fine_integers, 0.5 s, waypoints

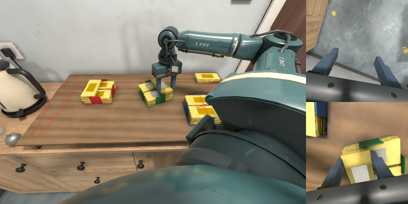R 360 -409 920, -5 3 -100, 36 93 1, 55. L 248 398 1042, -1 0 -100, -87 50 1, 76. Base. Head -45 45. Camera 87 -57 1278, 50 -50 -71, -71 -71 0
35976,-40918,91977,-5661,-30331,-244,5517,24769,39820,104234,15712,-27144,-43,7620,0,0,0,-7850,7853

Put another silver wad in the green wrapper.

35861,-40939,91282,-5748,-30888,-69,6617,24753,39813,104243,15713,-27147,-44,7620,0,-7,-2,-7833,7853
